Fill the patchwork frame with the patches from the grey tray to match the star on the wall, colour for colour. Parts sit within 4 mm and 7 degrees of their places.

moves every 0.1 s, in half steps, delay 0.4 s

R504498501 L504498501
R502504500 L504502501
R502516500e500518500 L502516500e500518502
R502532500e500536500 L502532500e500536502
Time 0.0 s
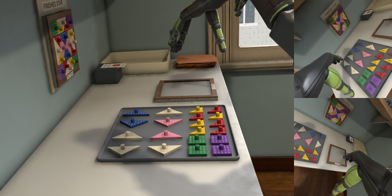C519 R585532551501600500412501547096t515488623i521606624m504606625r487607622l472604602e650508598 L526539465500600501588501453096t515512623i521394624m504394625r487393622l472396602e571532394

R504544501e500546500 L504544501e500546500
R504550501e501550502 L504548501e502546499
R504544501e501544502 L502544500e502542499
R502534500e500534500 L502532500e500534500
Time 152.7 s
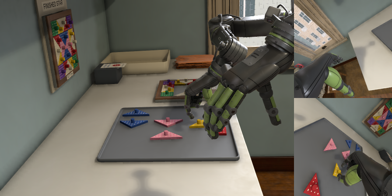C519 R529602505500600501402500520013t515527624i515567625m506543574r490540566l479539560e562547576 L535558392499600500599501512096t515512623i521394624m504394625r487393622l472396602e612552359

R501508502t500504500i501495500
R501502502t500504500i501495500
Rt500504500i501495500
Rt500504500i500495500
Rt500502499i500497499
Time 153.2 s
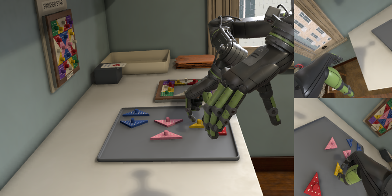C519 R529605505500600501402500520007t515531624i515562625m506543574r490540566l479539560e562548576 L535558392499600500599500512096t515512623i521394624m504394625r487393622l472396602e612552359

Rt501506498i501493497m500500498r500500498l500500498
R502496500i501494497m500500497r500500497l501500497
R502488500t501508498i501493498m500500497r500500497
R501478502500498500500m500500497r500500497l501500497
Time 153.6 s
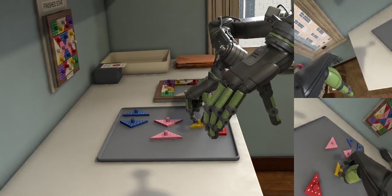C519 R529605505500600501402500520002t515534625i516558626m506543574r490540566l479539560e562548576 L535558392499600500599501512096t515512623i521394624m504394625r487393622l472396602e612552359

R502468509500496500500m500500497r500500497
R502458519500490500500t500507498m500500497l500500498
R505454540500476500500
R507454565498462500500m500500497r500501498l500501498e562466591
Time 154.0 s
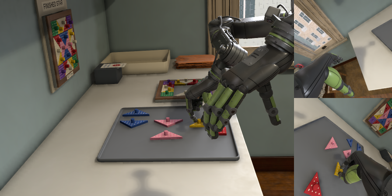C519 R529604505500600501402500520001t515534624i516557625m506543571r490540563l479539557e562548576 L535558392499600500599500512096t515512623i521394624m504394625r487393622l472396602e612552359

R508466595498446500500
R510482611500434498500
R510492610500434500500m500501499r499501499l500501499
R509494599500440500500
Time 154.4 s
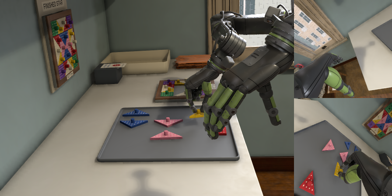C519 R530595511501600501400501507001t515534624i516557626m506544568r490540560l479539555e569542588 L535558392499600500599500512096t515512623i521394624m504394625r487393622l472396602e612552359

R506496592500444500500
R505498590500444500500
R507502590500444500500
R509504591500444500500
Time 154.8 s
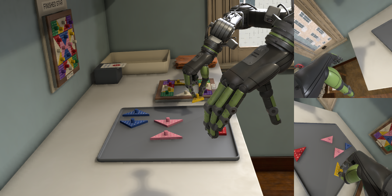C519 R532592534501600500408501461001t515534624i516557626m506544566r490541558l479541553e596541610 L535558392499600500599501512096t515512623i521394624m504394625r487393622l472396602e612553359

R509504591500444502500
R508506586500444502500
R508514578500448500500
R507524565500456500500
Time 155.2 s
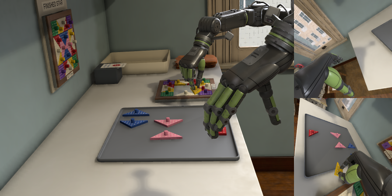C519 R533592554502600500431501427001t515534624i516557626m506545565r490541558l478541553e610541615 L535558392499600500599501512096t515512623i521394624m504394625r487393622l472396602e612553359

R504532544502470500500
R502532525502482500500
R502518509
hold
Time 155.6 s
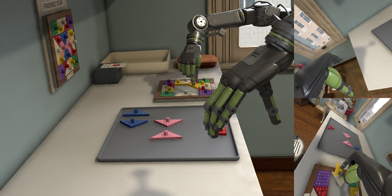C519 R534595572501600499464500407001t515534624i516557626m506545565r490541558l478541553e610542616 L535558392499600500599501512096t515512623i521394624m504394625r487393622l472396602e612553359

R502498499
hold
hold
hold
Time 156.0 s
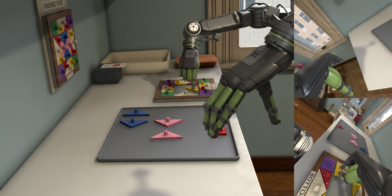C519 R534600577501600500475500403001t515534624i516557626m506545565r490541558l478541553e609543615 L535558392499600500599501512096t515512623i521394624m504394625r487393622l472396602e612553359

R501498496
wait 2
R502496499
R502498499500506500500
R502498499500512500500
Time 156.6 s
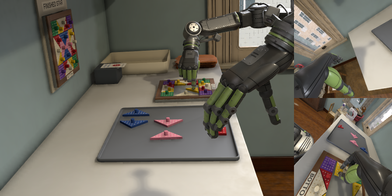C519 R535600577501600500475500403001t515534624i516557626m506545565r490541558l478541553e609543615 L535558392499600500599501512096t515512623i521394624m504394625r487393622l472396602e612553359

R502502499
R502504499500504500500
R502508499
R502508499
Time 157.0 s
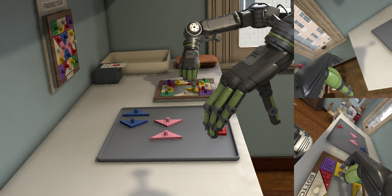C519 R535600577501600500471500404001t515534624i516557626m506545565r490541558l478541553e610542615 L535558392499600500599501512096t515512623i521394624m504394625r487393622l472396602e612553359

R501504494
R504502493
R503504495t502507498
R503506497
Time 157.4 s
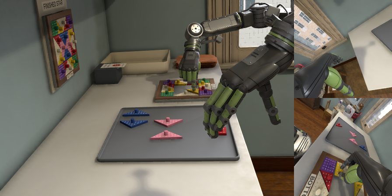C519 R535602577501600500469500405001t515534624i516557626m506545565r490541558l478541553e610543615 L535558392499600500599501512096t515512623i521394624m504394625r487393622l472396602e612553359

hold
hold
Rt501505499i501496499
Rt500502500i500499500
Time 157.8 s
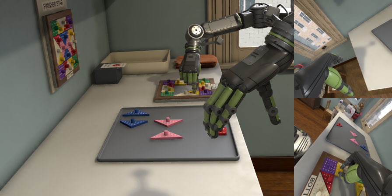C519 R535603576501600500469500405002t515534624i516557625m506545565r490541558l478541553e610543615 L535558392499600500599501512096t515512623i521394624m504394625r487393622l472396602e612553359

Rt500499500i500501500
Rt500497500i499503500
Rt500495500i499505500
R500500500t500492500i499510500m500499503r500499503l500498502
Rt500496500m500499505r500498503l500499504
Ri499508500m500501504r500499506
Rm500501503l500500503
Ri499504500m500500502
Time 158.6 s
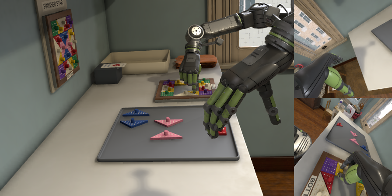C519 R535604576501600500469500405008t515529625i516560625m506545566r490541558l478541553e610543615 L535558392499600500599501512096t515512623i521394624m504394625r487393622l472396602e612553359

R502496499i500502500m500500502r500500502l501500502
R502488499m500500502r500500502
R500478498i500499500l501500501
R502468492500498500500i500498500m500499501l500499501
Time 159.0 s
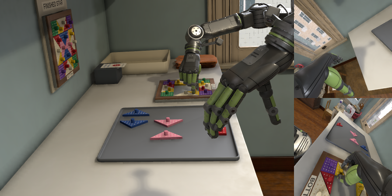C519 R535604576501600500469500405015t515526625i515568625m506545570r490540564l478540557e610543615 L535558392499600500599501512096t515512623i521394624m504394625r487393622l472396602e612553359

R504464483500496500500i500497500m500499501
R506472460500492500500
R507484436500486500500e479494495
R510488408500480500500e464494489
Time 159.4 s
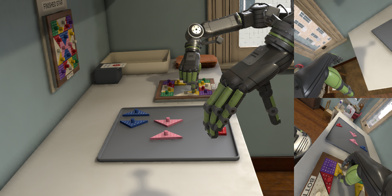C519 R535601575501600500470500405015t515526625i515569625m507544573r490540566l479540559e610542615 L535558392499600500599501512096t515512623i521394624m504394625r487393622l472396602e612553359

R511488387500476500500e450496484
R513490378500474500500e440502477
R513492378500474500500e435500472
R515494380500476500500e427498462
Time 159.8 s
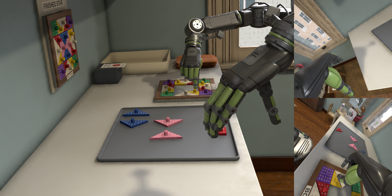C519 R536596567501600500476500403014t515526625i515567625m507544574r490540566l478539560e608542615 L535558392499600500599501512096t515512623i521394624m504394625r487393622l472396602e612552359

R515496378500476502500e424496455
R513502378498474501500
R513504380498474500500
R513506380500474500500
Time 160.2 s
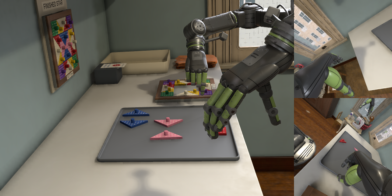C519 R539594538501600501497501400014t515526625i515567625m507543574r490540566l478539560e591541607 L535558392500600500599500512096t515512623i521394624m504394625r487393622l472396602e612552359

R514508384500476502500e427504420
R514512400498480500500e441502428
R510518426498484500500
R507522454498490501500
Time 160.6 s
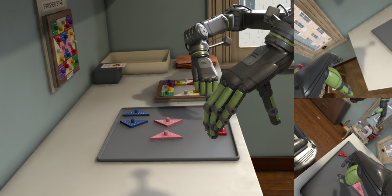C519 R541595511501600501517501401014t515526625i515567625m507543574r490540566l478539560e573542593 L535558392499600500599500512096t515512623i521394624m504394625r487393622l472396602e612552359

R504524474500494502500
R502516490
hold
R501498502
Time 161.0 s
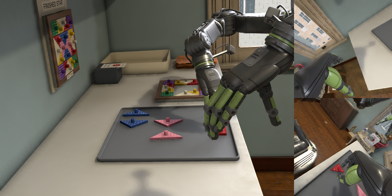C519 R543599491501600501531500405014t515526625i515567625m507543574r490540566l478539560e563544580 L535558392500600500599500512096t515512623i521394624m504394625r487393622l472396602e611553359

hold
hold
hold
R501498502
R501498504
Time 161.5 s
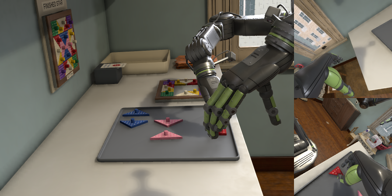C519 R544602489501600501532501405014t515526625i515567625m507543574r490540566l478539560e562545578 L535558392499600500599501512096t515512623i521394624m504394625r487393622l472396602e611553359

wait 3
R501508502t500505500i500496500
R501516502
R501516502t500505500i500495500
R502510500t500505500i500495500
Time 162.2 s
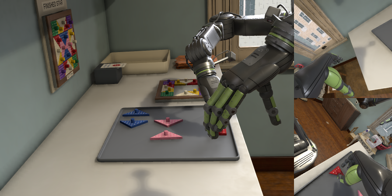C519 R543602489501600501532500405014t515526625i515567625m507543574r490540566l478539560e563545578 L535558392499600500599500512096t515512623i521394624m504394625r487393622l472396602e611553359

R502504500t500505500i500495500
Rt500505500i501495500
Rt500503500
Rt501504498i501496498r500500499
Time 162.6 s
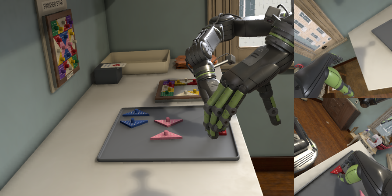C519 R543605489501600501532500405007t515531625i515563625m507543574r490540566l478539560e563546578 L535558392499600500599500512096t515512623i521394624m504394625r487393622l472396602e611553359

R501496502t501507497i501494497m500500497r500500497l501500497
R501494502
R502486500t501507498i501493498m500500497r500500497
R501480502t500507499m500500497r500500497l501501498
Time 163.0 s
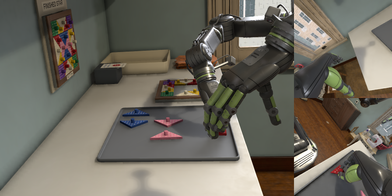C519 R544605489501600501532500405001t515535625i516559626m507544574r490540566l478539560e563547578 L535558392499600500599501512096t515512623i521394624m504394625r487393622l472396602e611553359

R501470506500504500500m500500497l501501498
R499460512500512500500m500500497r500501497l500500498
R495454528500526500500t501507498m500500497l500500498
R492454543498540500500e533470549
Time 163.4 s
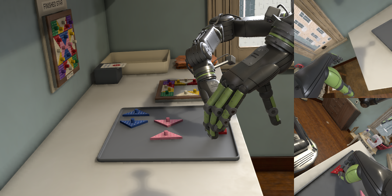C519 R544604489500600501532500405001t515536624i516559625m507544571r490540563l479539557e563546578 L535558392499600500599500512096t515512623i521394624m504394625r487393622l472396602e611553359

R485468560500558500500e548468563
R482484574500572500500r500501499l500501499e560474568
R481492580500576500500
R479490579500576500500
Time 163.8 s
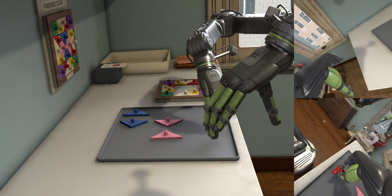C519 R543596492501600501522501403001t515536625i516558625m507544567r490540560l479540554e565543582 L535558392499600500599500512096t515512623i521394624m504394625r487393622l472396602e611553359

R481494578500576500500
R481492578500578500500
R481494578500578500500
R479496579500578500500
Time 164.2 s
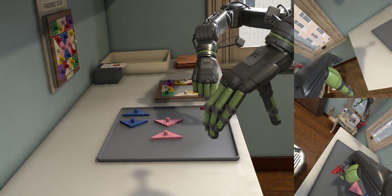C519 R538592509500600501466501406001t515536625i516558625m507544566r490541559l478541553e581537600 L535558392499600500599501512096t515512623i521394624m504394625r487393622l472396602e611553359

R479496579500578500500
R479498577502578500500e518496511
R479500577502578500500
R479500577500578500500
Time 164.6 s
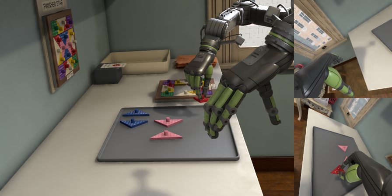C519 R534591524501600500424501435001t515536625i516558625m507544566r490541559l478541553e590537606 L535558392499600500599501512096t515512623i521394624m504394625r487393622l472396602e611553359

R481502578500578498500
R481502578500578498500
R479504577502578500500
R479506577502578500500e477494486
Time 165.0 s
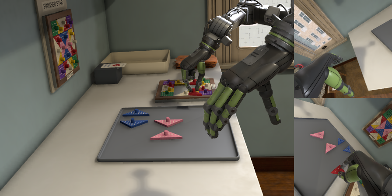C519 R529591544500600500400500496001t515536625i516558625m507544566r490541559l478541553e595538609 L535558392499600500599501512096t515512623i521394624m504394625r487393622l472396602e611553359

R480508575500578498500
R482508574500576498500
R485514562500564500500
R488520549502548500500
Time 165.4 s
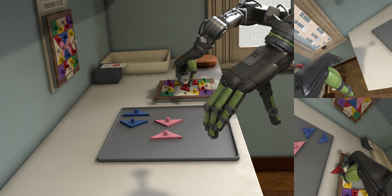C519 R524592561500600500415500553001t515536625i516558625m507544566r490541559l478541553e592538608 L535558392499600500599501512096t515512623i521394624m504394625r487393622l472396602e611553359

R492528531502530500500
R498532518500518500500
R500522508t502507498r500501499
hold
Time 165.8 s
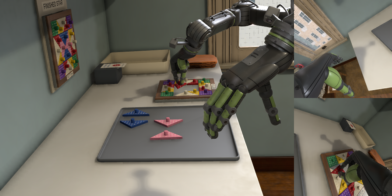C519 R520595576501600500453501588001t515536625i516558625m507544566r490541559l478541553e587538605 L535558392499600500599501512096t515512623i521394624m504394625r487393622l472396602e611553359

hold
hold
hold
hold
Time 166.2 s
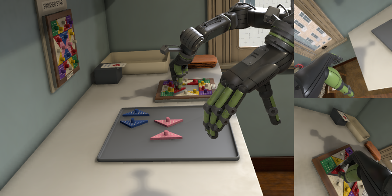C519 R519600580501600500464500593001t515536625i516558625m507544566r490542558l478541553e586540604 L535558392499600500599500512096t515512623i521394624m504394625r487393622l472396602e611553359

R501496496
hold
R502498499
hold
hold
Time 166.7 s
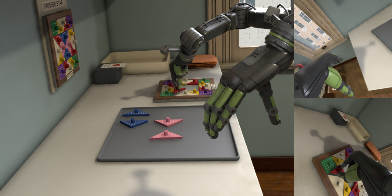C519 R519600580501600500463500593001t516536625i516558625m507544566r490542558l478541553e586540604 L535558392499600500599501512096t515512623i521394624m504394625r487393622l472396602e611553359

R504500501500502500500
R504504499
R502508499
R500510498
R499508496e493496494
R496504491
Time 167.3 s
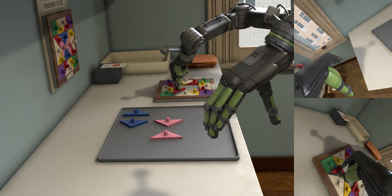C519 R519601580501600500464500593001t516536625i516558625m507544566r490542558l478541553e586540604 L535558392499600500599501512096t515512623i521394624m504394625r487393622l472396602e611553359

R496502491
R501506496
hold
hold
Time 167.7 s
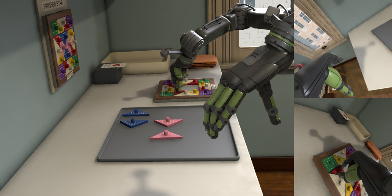C519 R519603579501600500464500593001t516536625i516558625m507544566r490542558l478541553e585540603 L535558392499600500599501512096t515512623i521394624m504394625r487393622l472396602e611553359

Rt500505498i500495499
Rt500502500i500498500
Rt500499500i500501500
R502500500t500497500i500503500
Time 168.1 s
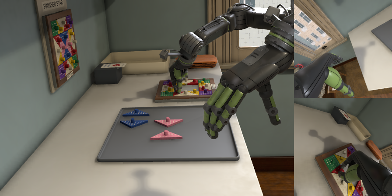C519 R518604578501600500464500593001t516535625i516559626m507544566r490542558l478541553e584540603 L535558392499600500599501512096t515512623i521394624m504394625r487393622l472396602e611553359

Rt500495500i500505500
Rt500491500i500509500m500499503r500498503l500500502
Rt500491500i499509500m500500505r500497504l500500503
Rt499492500i498508500r500497504l500499503
Ri499504500m499500505r500500502l500500503
R502488499t499496500i500498500m499500502r500500502l500500502
R500478498i500496500m500500502r500500502
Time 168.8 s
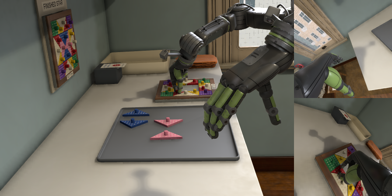C519 R519604578501600500464500593010t516529624i516565625m507543568r490541559l478541554e584540603 L535558392499600500599501512096t515512623i521394624m504394625r487393622l472396602e611553359

R497468495500496500500t500502500m500500502r500500502l500500501
R490464489500490500500t500504500i500498500r500501503l501499502
R476472473502476500500
R457482457502460500500
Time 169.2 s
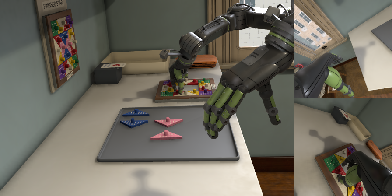C519 R519602578501600500464500593018t515523624i515570625m506543572r490539563l478540557e584540603 L535558392499600500599500512096t515512623i521394624m504394625r487393622l472396602e611553359

R439490438500444500500
R428492425498432500500e468490472
R423494420500426502500e466492469
R421494419500426502500e467498467
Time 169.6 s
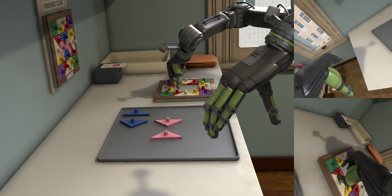C519 R516597575501600500455500590014t515526624i515567625m506543574r490540566l479540559e583538602 L535558392499600500599501512096t515512623i521394624m504394625r487393622l472396602e611553359

R419500419500426502500e462500460
R420504421500428502500
R434510433500438502500
R451518449498452501500
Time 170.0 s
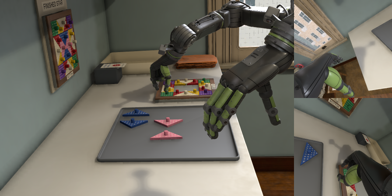C519 R498596557501600501415501553013t515527624i515567626m506543574r490540566l479539559e574537594 L535558392499600500599500512096t515512623i521394624m504394625r487393622l472396602e611553359

R469522468498470501500
R484524482500482502500
R494516492
hold
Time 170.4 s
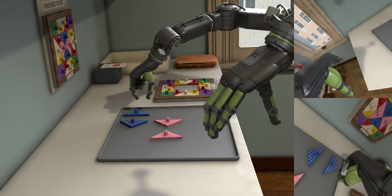C519 R483597543501600501401501510013t515527624i515567626m506543574r490540566l479539559e568538586 L535558392499600500599500512096t515512623i521394624m504394625r487393622l472396602e611553359

hold
hold
R502508500t500504500i500495500
R502516500
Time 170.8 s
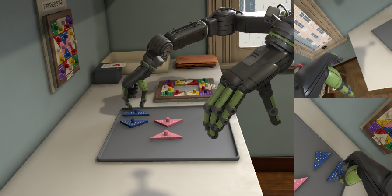C519 R478602538501600501400501494013t515527624i515567626m506543574r490540566l479539559e565541582 L535558392499600500599501512096t515512623i521394624m504394625r487393622l472396602e611553359

R502516500t500504500i500494500
R502510500t500504500i501494500
Rt500504500i501494500
Rt500504500i501494500
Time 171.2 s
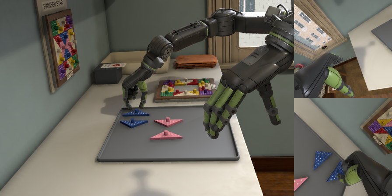C519 R478604538501600501400501494009t515530624i515564626m506543574r490540566l479539559e565542582 L535558392499600500599501512096t515512623i521394624m504394625r487393622l472396602e611553359

Rt500502500
Rt500504499i500495498m500500499r500500499
Rt501506498i501493497m500500497r500500497l500500497
R502494500t501507498
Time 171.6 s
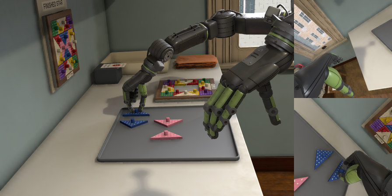C519 R478606538501600501400501494002t515533625i516558626m506543574r490540566l479539559e565543582 L535558392499600500599500512096t515512623i521394624m504394625r487393622l472396602e611553359

R502486500t500509498i501493498m500500497r500500497
R501478502m500500497r500500497l500500498
R506468508498504500500i501492498m500500497l500501498
R513460515498510500500t501507498m500500497r500500497l500501498
